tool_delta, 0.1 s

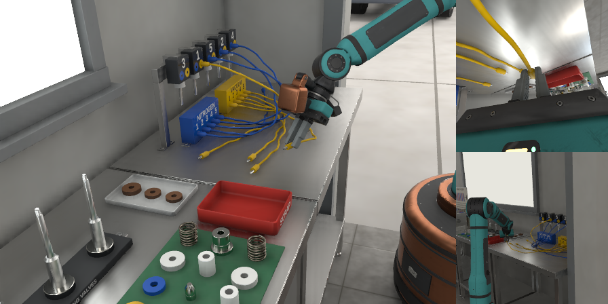R 143 486 1040, -50 77 -41, 63 0 -78, 13. Camera 1349, -2 44 90, 100 6 0

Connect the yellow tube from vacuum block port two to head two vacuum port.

R522496463515500518487
